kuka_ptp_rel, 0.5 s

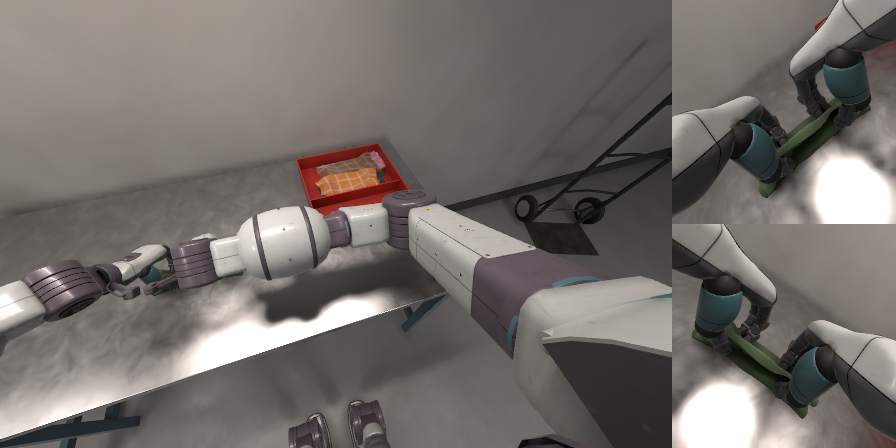R joints 73 10 -89 106 18 -86 85, 538 245 38, 0 8 -100, 98 18 1, 18, tips 23 39 152, 30 75 154, 6 79 154. L joints 72 81 -88 121 36 -34 55, 539 356 36, -1 -8 -100, -97 22 -1, 18, tips 22 -40 152, 30 -77 154, 5 -79 153. Torso joints 512. Base. Head -14 54. Camera 162 -19 673, 56 -14 -81, -25 -97 0

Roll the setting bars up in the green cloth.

R: PTP_REL {A1 0.00, A2 0.02, A3 -0.02, A4 0.12, A5 -0.05, A6 -0.08, A7 0.05}
R: GRIP(0.0)
R: SET_thumb({thumb_x 0.1, thumb_y 1.6, thumb_z 0.3})
R: SET_index({index_x 0.1, index_y -1.1, index_z 0.2})
R: SET_middle({middle_x -0.1, middle_y -0.9, middle_z 0.1})
L: PTP_REL {A1 -0.02, A2 0.07, A3 0.01, A4 0.12, A5 -0.13, A6 -0.02, A7 0.10}
L: GRIP(0.0)
L: SET_thumb({thumb_x 0.0, thumb_y -1.0, thumb_z -0.5})
L: SET_index({index_x -0.4, index_y 1.3, index_z -0.1})
L: SET_middle({middle_x 0.7, middle_y 1.0, middle_z 0.0})
